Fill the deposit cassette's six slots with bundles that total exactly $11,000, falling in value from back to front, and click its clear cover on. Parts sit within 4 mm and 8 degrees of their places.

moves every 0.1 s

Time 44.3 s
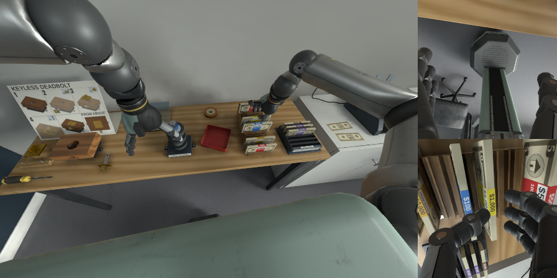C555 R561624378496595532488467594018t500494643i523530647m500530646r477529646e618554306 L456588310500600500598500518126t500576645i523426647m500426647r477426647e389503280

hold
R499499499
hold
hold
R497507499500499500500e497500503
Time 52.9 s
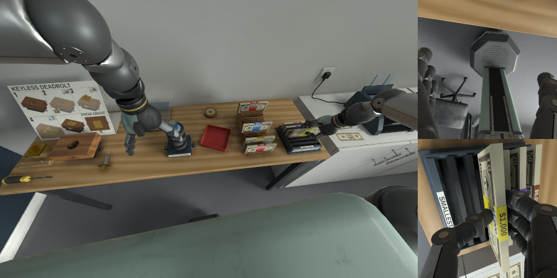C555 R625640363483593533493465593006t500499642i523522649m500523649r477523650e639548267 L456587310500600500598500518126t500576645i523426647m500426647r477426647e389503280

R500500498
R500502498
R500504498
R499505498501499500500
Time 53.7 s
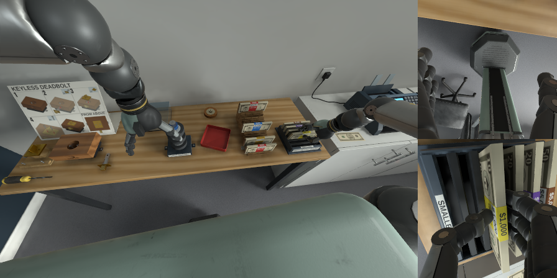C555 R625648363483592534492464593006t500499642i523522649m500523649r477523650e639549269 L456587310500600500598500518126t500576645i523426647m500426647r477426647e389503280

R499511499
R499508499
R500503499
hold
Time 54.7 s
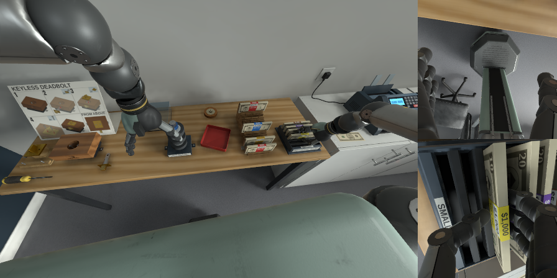C555 R626651362483592534492464593017t500492643i523527649m500527649r477526649e639550270 L456587310500600500598500518126t500576645i523426647m500426647r477426647e389503281

Rt500495502i500506500m500507500r500508500
Rt500503499m500507500
hold
Rt500505499i500498501m500499501r500499501
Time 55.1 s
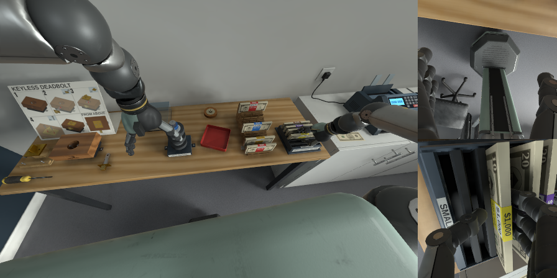C555 R625651362483592534492464593021t500491644i523530649m500530649r477529649e639550270 L456587310500600500598500518126t500576645i523426647m500426647r477426647e389503281

Rt500505499i500495501m500496501r500497501
Rt500503499m500496501r500496501
Rt500501500i500495501m500496501
Ri500499500m500498501
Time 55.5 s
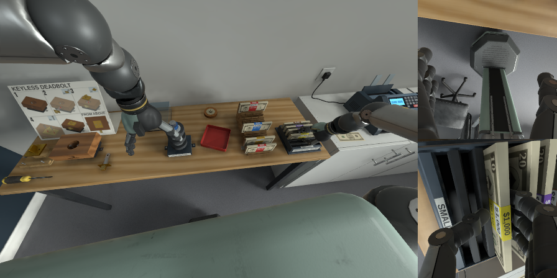C555 R626651363483592534492464593014t500494643i523526650m500526650r477526650e639550270 L456587310500600500598500518126t500576645i523426647m500426647r477426647e389503281

R499498500i500501499m500500499r500502500
R499493500
R498486500i500502499m500503498r500503499
R496473501r500504499
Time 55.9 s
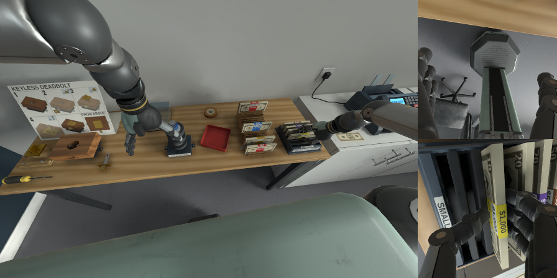C555 R625649363483592534492464593014t500494643i523527649m500526649r477526650e639549269 L456587310500600500598500518126t500576645i523426647m500426647r477426647e389503280

R492463503i500501500m500502500r500505499
R488468505500500499500r500502500
R491484503i500501499m500501500r500500499
Ri500502499m500501499r500500499
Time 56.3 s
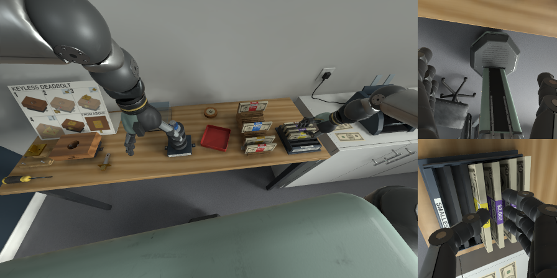C555 R622637365483592534492464593016t500494644i523528649m500528649r477529649e639548268 L456587310501600500598500518126t500576645i523426647m500426647r477426647e389503281

Ri500503499m500502499r500501499
Ri500502499m500502499r500501499
Ri500501499m500501499r500500499
R499498499i500500499m500500499r500500499
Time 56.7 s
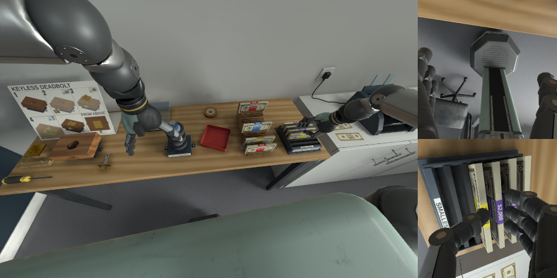C555 R622637364483593534492464593018t500494644i523530648m500530648r477530648e639548268 L456587310500600500598500518126t500576645i523426647m500426647r477426647e389503280

Ri500500499m500500499r500500499
hold
hold
hold
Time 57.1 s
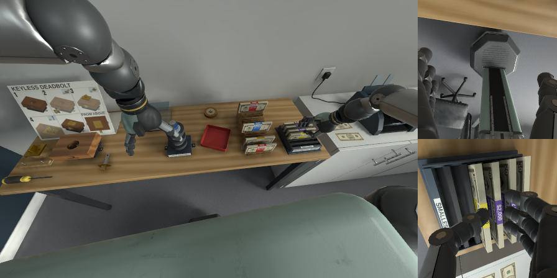C555 R622637365483593534492464593018t500494644i523529647m500530647r477529647e639548268 L456587310500600500598500518126t500576645i523426647m500426647r477426647e389503280

R490495503
R479490508
R468484515500500499500
R460481520500500498500
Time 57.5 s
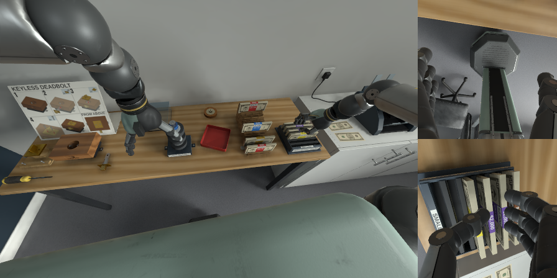C555 R614634368484593534492464593018t500494644i523530647m500530647r477529647e638548272 L456587310500600500598500518126t500576645i523426647m500426647r477426647e389503281

R456480522500500497500
R453478522500500497500
R454478521500500497500
R454478522499500496500
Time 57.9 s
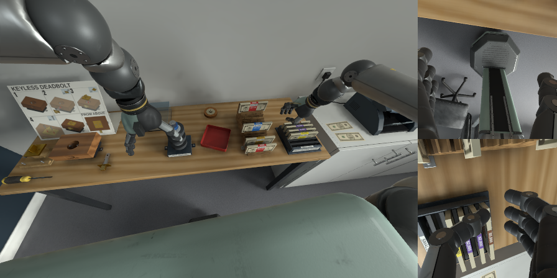C555 R595625378488593534490465593018t500494644i523530647m500530647r477529647e632549286 L456587310500600500598500518126t500576645i523426647m500426647r477426647e389503280

R455478522499501496500
R454479522499501496500e472492542
R454479522500500497500e470489539
R453479522500500497500e466483538
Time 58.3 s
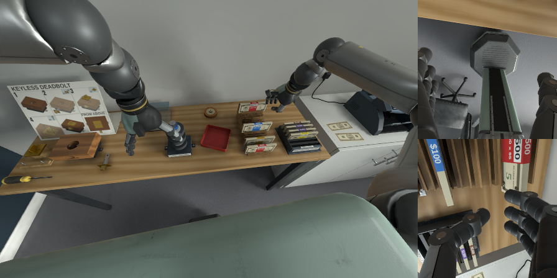C555 R575616387493594533489467594018t500494644i523530647m500530647r477529647e621546303 L456588310500600500598500518126t500576645i523426647m500426647r477426647e389503280

R455484520e463477536
R458488519500500498500e464478531
R473501512e475489520
R487513505
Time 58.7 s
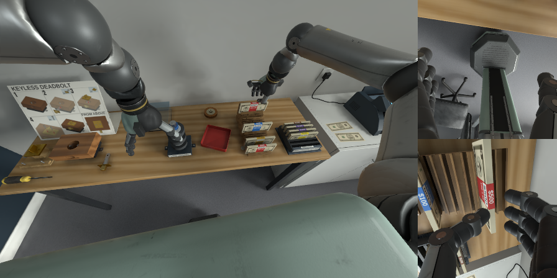C555 R560612395496595532488468594018t500494644i523530647m500530647r477529647e608538315 L456588309501600500598499518126t500576645i523426647m500426647r477426647e390503280

R497513500
hold
hold
hold
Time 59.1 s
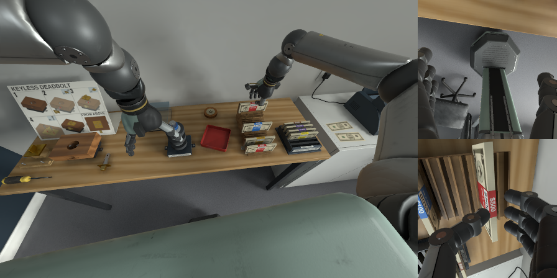C555 R558616396496595532488467594018t500494644i523530647m500530647r477529647e607539315 L456588309500600500598500518126t500576645i523426647m500426647r477426647e389503280

R498507500
R498516501500499499500
R498519500
R499515499
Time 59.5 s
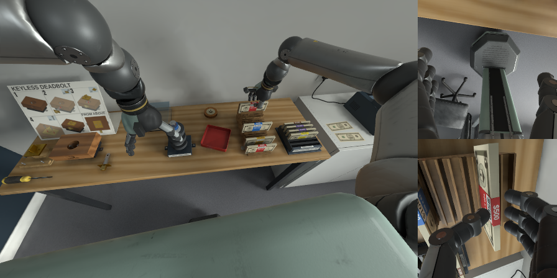C555 R558621396496595532487468594018t500494644i523530647m500530647r477529647e606542316 L456588309501600500598500518126t500576645i523426647m500426647r477426647e389503280

R500508499
R500501499
hold
hold
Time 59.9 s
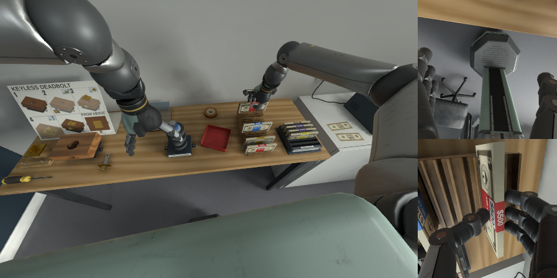C555 R558624396496595532487468594018t500494644i523530647m500530647r477529647e606543316 L456588309500600500598500518126t500576645i523426647m500426647r477426647e389503280

Rt500508495i500493500m500493500r500493500
Ri500496501m500496501r500496501
Ri500496501m500496501r500496501
Rt500504497i500495501m500495501r500495501
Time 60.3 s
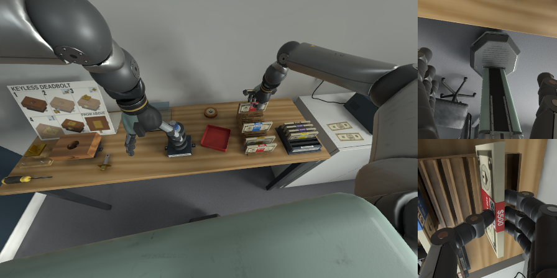C555 R558624396496595532487468594008t500500640i523526648m500526648r477526648e606543316 L456588309500600500598500518126t500576645i523426647m500426647r477426647e389503280

Rt500504497m500494500r500496501
Rt500504498i500495501m500494500r500496501
Ri500494500m500493499r500495500
Rr500494500
Rt500505499i500494499
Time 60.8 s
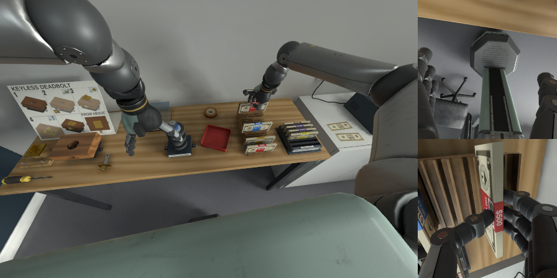C555 R558624396496595532487467594005t500500640i523523649m500523649r477523649e606543316 L456588309500600500598500518126t500576645i523426647m500426647r477426647e389503280

Rt500506498
Rt500507497
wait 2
R499495499
R500489498
R501477498
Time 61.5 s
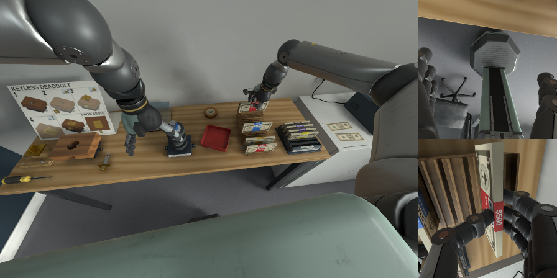C555 R558622396496595532487468594005t500500641i523523649m500523649r477523650e606542316 L456588309500600500598500518126t500576645i523426647m500426647r477426647e389503280

R505469495
R519474486
R535484477e527493476
R545494472
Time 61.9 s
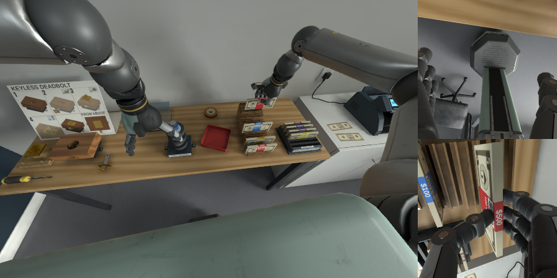C555 R567612391496595532487467594005t500500641i523523649m500523649r477523650e614538310 L456588309501600500598499518126t500576645i523426647m500426647r477426647e390503280

R547499471
R546503471501500500500
R546503471
R545503470501501499500
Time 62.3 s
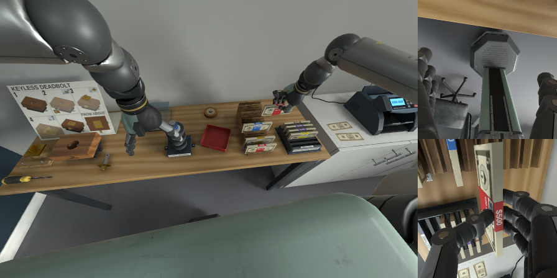C555 R587613379496594534487466593005t500500641i523523649m500523649r477523650e628541293 L456587310500600500598500518126t500576645i523426647m500426647r477426647e389503280

R546502470
R545502470
R546503470500500499500
R546503470
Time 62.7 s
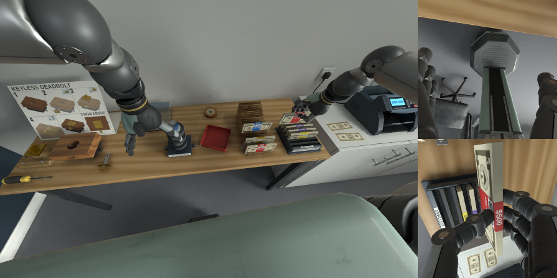C555 R607615367497594534488466593005t500500641i523523649m500523649r477523650e637545275 L456587310501600500598500518126t500576645i523426647m500426647r477426647e389503280

R545505471
R540514474
R532523479
R519525486
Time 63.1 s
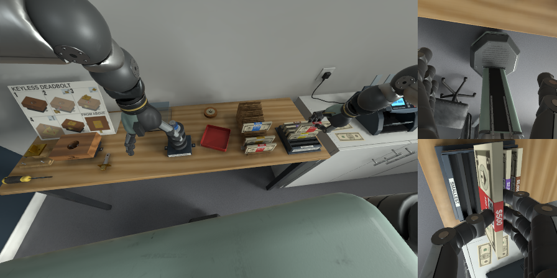C555 R625622357497594534487465593005t500500641i523523649m500523649r477523650e641548261 L456587310500600500598500518126t500576645i523426647m500426647r477426647e389503281

R508523493
R501516498
R499508499
R499502499
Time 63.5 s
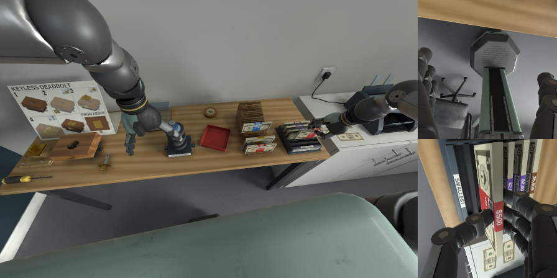C555 R627629356497594534487466593005t500500641i523523649m500523649r477523650e641548259 L456588310500600500598500518126t500576645i523426647m500426647r477426647e389503280

hold
hold
hold
R498504499504500500500e500505493
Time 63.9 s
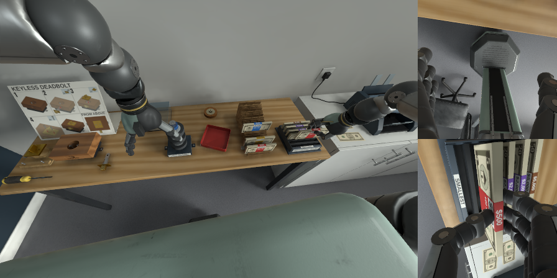C555 R627630356497594534488466593005t500500641i523523649m500523649r477523650e641548259 L456587310500600500598500518126t500576645i523426647m500426647r477426647e389503281

R498509500508500501500
R499513499
R499514498
R499514499
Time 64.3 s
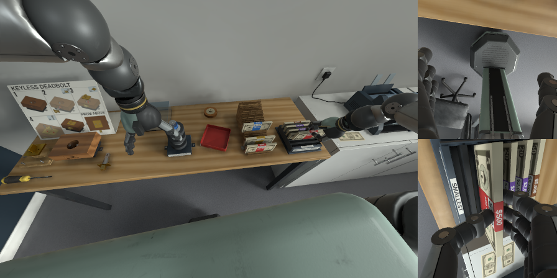C555 R627635356496591541488459590005t500500641i523523649m500523649r477523650e641549256 L456587310500600500598500518126t500576645i523426647m500426647r477426647e389503281

R499513499
R499513499501500500500
R500514498
R500513499
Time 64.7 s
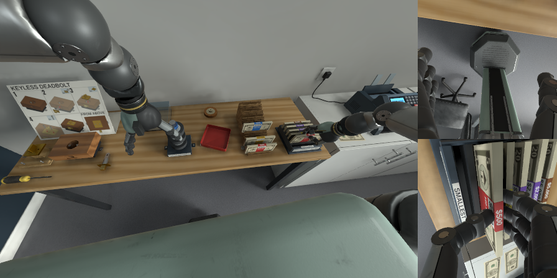C555 R627641356496591541488459590005t500500641i523523649m500523649r477523650e641549257 L456587310500600500598500518126t500576645i523426647m500426647r477426647e389503280

R499512499
R499511499
R499508499
R499504499
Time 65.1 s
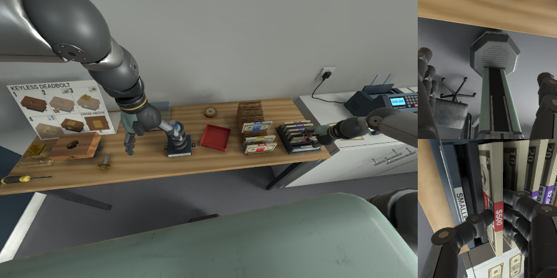C555 R627647356496591541488459590005t500500641i523523649m500523649r477523650e641549259 L456587310500600500598500518126t500576645i523426647m500426647r477426647e389503280

hold
hold
Rt500492504i500507500m500507500r500506500
Rt500488506r500507500
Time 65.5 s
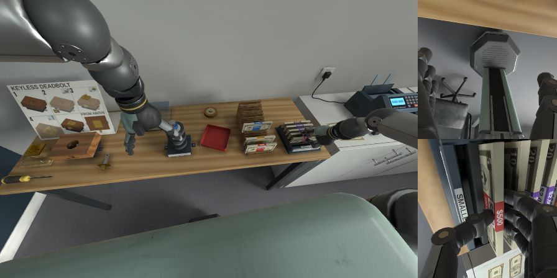C555 R627647356496591541488459590010t500498642i523525649m500526649r477525650e641549259 L456587310500600500598500518126t500576645i523426647m500426647r477426647e389503280

Rt500485507r500507500
Rt500493503r500502500
Rt500502499i500501500m500499500r500498500
Rt500506497i500499500m500499500
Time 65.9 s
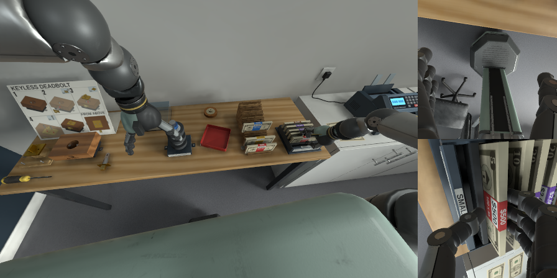C555 R627647356496591541488459590021t500490646i523529649m500529649r477528650e641549259 L456587310500600500598500518126t500576645i523426647m500426647r477426647e389503280

Rt500506497
Rm500499500
Rr500499500
hold
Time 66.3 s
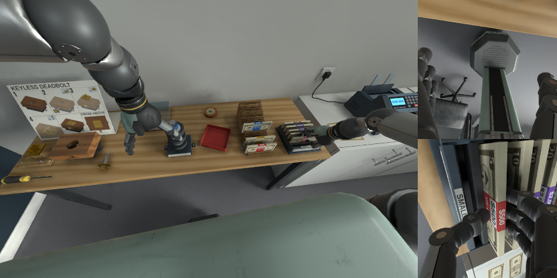C555 R627647356496591541488459590016t500495643i523528649m500528649r477527650e641549259 L456587310500600500598500518126t500576645i523426647m500426647r477426647e389503280

hold
R499492499t500501500
R498484499
R493474498
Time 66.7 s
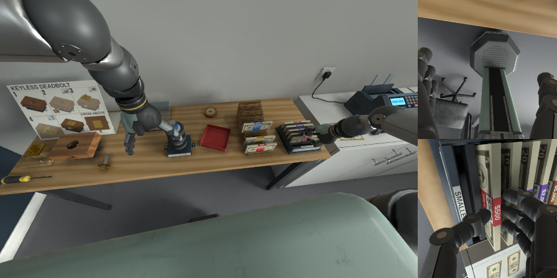C555 R626643356496591541488459590015t500495643i523528649m500528649r477527650e641549258 L456587310500600500598500518126t500576645i523426647m500426647r477426647e389503280

R485468496
R469474493499500500500t500499500i500501499m500501499r500502499
R454485490498500500500i500502499r500504499
R446493489497500500500i500502499m500502499r500504499
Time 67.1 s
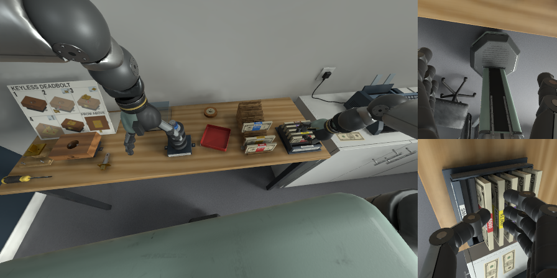C555 R611634353496592540488460591016t500495643i523529649m500529648r477529649e641548257 L456587310500600500598500518126t500576645i523426647m500426647r477426647e389503281

R444496489497500500500t500499500i500501499m500501499r500503499
R445496489497500500500i500500499r500501499
R445495488497500500500i500500499m500500499r500500499
R444495488497500500500i500500499r500499498e491497536
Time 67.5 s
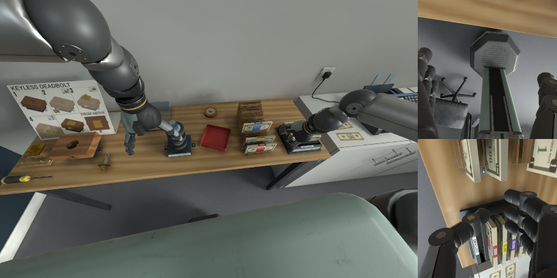C555 R588633348497593535488464593017t500494643i523529647m500529647r477530648e639548267 L456587310500600500598500518126t500576645i523426647m500426647r477426647e389503280

R445497489498500501500e487494541 Le501499502
R447501489498500501500
R453505491
R468514492
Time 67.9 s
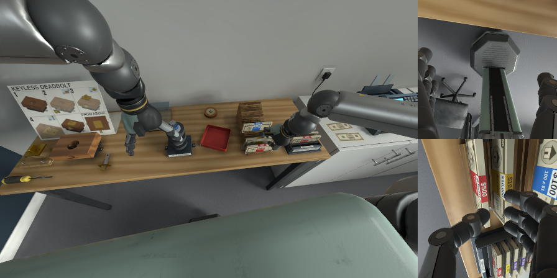C555 R567635343496594533488467593017t500494643i523529647m500529647r477529646e633546284 L456588310500600500598500518126t500576645i523426647m500426647r477426647e389503281

R485518495499499500500
R496512497
hold
hold
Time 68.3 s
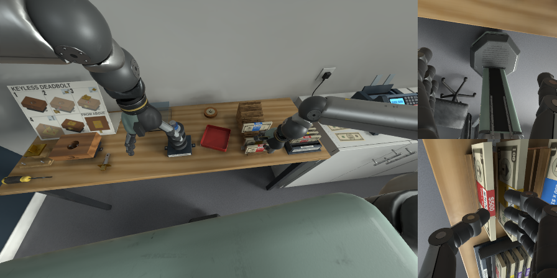C555 R565639342496595532488468594017t500494643i523529647m500529647r477529646e631548289 L456587310500600500598500518126t500576645i523426647m500426647r477426647e389503281

hold
R498508500
R498517501
R498520500500501500500
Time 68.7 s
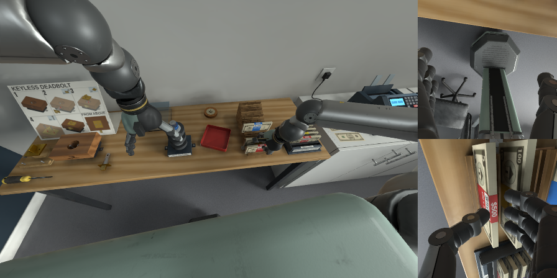C555 R565644343496595532488468594017t500494643i523529647m500529647r477529646e631549290 L456587310500600500598500518126t500576645i523426647m500426647r477426647e389503281

R499517499
R500509499
hold
hold
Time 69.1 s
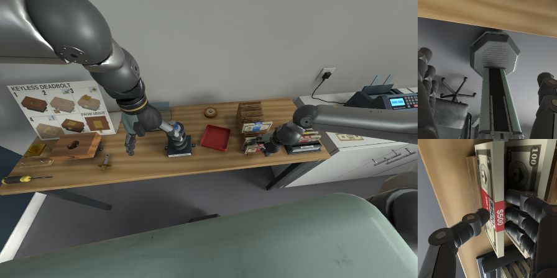C555 R565648343496595532489468594017t500494643i523529647m500529647r477529646e630550291 L456587310500600500598500518126t500576645i523426647m500426647r477426647e389503281

hold
R499499499t500508495i500493500m500494500r500494500
Ri500496501m500496501r500496501
Ri500496501m500496501r500496501
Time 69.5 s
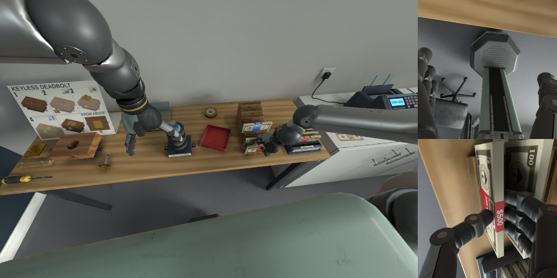C555 R565648343496595532489467594009t500499640i523526647m500526647r477526647e630550291 L456587310500600500598500518126t500576645i523426647m500426647r477426647e389503281

Ri500495501m500495501r500496501
Rt500504498r500496501
Ri500495500r500496501
Rt500505498i500494500m500494500r500496501
Rt500505499i500494500r500495501
Rt500506499r500494500
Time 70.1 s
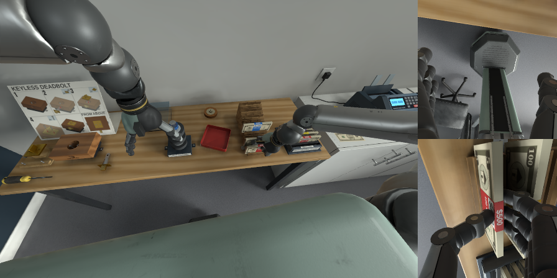C555 R565648343496595532489467594005t500500641i523523649m500523649r477523650e630550291 L456587310500600500598500518126t500576645i523426647m500426647r477426647e389503281

hold
Rt500506497r500495499
hold
R499499499
R499495499
R499490499
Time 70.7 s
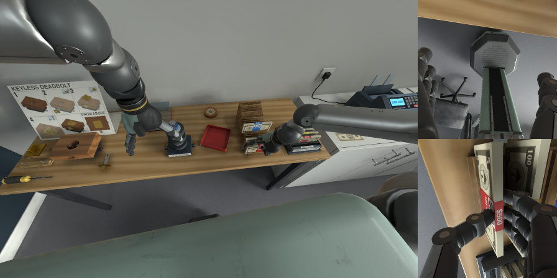C555 R565647343496595532488467594005t500500641i523523650m500523649r477523650e630550290 L456587310500600500598500518126t500576645i523426647m500426647r477426647e389503280

R500479499
R504471499
R518468501
R533472502
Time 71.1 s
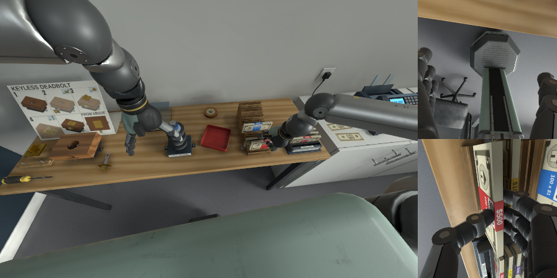C555 R570635343496594532488467594005t500500641i523523650m500523649r477523650e633548285 L456587310501600500598499518126t500576645i523426647m500426647r477426647e389503280

R544478502501500500500
R549485503
R550488503501500499500
R549487503
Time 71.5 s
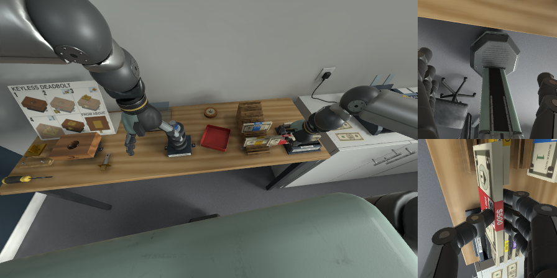C555 R591629346496594534488466593005t500500641i523523650m500523649r477523650e639548268 L456587310500600500598500518126t500576645i523426647m500426647r477426647e389503281

R548487503501500499500e505504469
R549488503502500499500e503508472
R549488503e503506478
R549489502501500499500
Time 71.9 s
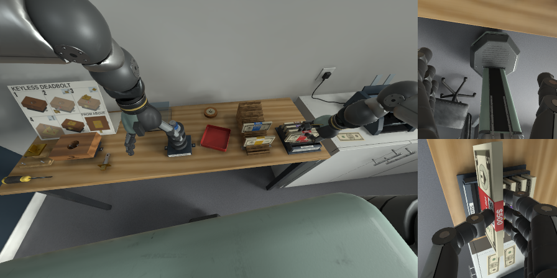C555 R613624348496593536488464593005t500500641i523523650m500523649r477523650e642550255 L456587310501600500598500518126t500576645i523426647m500426647r477426647e389503281

R546494502
R541499502
R527508501
R511515500
